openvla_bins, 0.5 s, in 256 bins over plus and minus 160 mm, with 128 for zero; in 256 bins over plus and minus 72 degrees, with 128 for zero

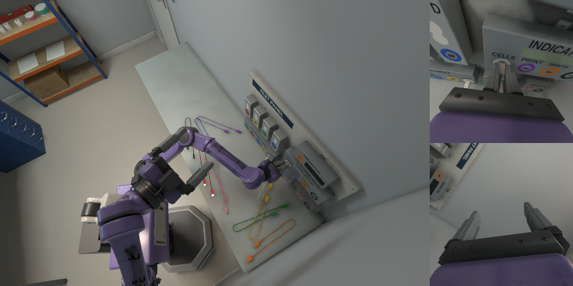R -48 17 505, 64 -64 42, -57 -76 -30, 94. L 320 104 1006, 82 -20 54, 48 76 -44, 15. Base. Camera 1235, -12 -45 -89

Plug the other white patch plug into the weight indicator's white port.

128 128 128 128 128 128 255 128 128 128 128 128 127 89 128 128 128
